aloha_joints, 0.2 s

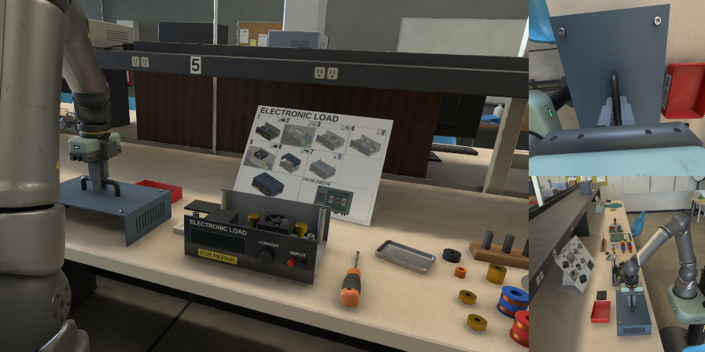R joints -24 15 8 106 -2 59 -56, 438 238 93, 0 0 -100, 100 -1 0, 12. Torso joints 442. Base. Camera -194 -362 388, 91 28 -30, 31 -95 6
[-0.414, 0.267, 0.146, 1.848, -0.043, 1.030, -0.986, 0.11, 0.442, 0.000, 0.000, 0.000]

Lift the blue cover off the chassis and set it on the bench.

[-0.414, 0.269, 0.147, 1.851, -0.044, 1.024, -0.985, 0.36, 0.442, 0.000, 0.000, 0.000]
